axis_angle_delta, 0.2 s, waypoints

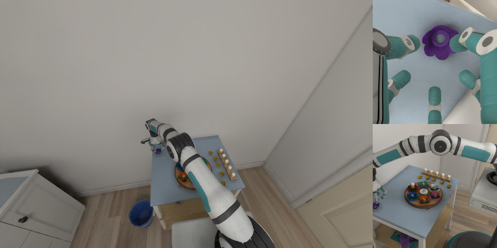R 721 320 81, 4 -3 -100, 85 -53 6, 66, tips 0 -41 147, 39 -13 147, 24 33 147, -24 33 147, -39 -12 147. Base. Camera 29 178 873, 77 -10 -63, -13 -99 0

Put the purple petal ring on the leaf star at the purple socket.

position: 0.9 0.9 -0.6; rotation: 0.23 -0.30 0.93 1.6; gripper: 6.6; thumb: 0.0 0.0 0.0; index: -0.1 0.0 0.0; middle: 0.0 -0.1 0.0; ring: 0.0 0.1 0.0; little: 0.1 0.0 0.0
base: 0.0 0.0 0.0
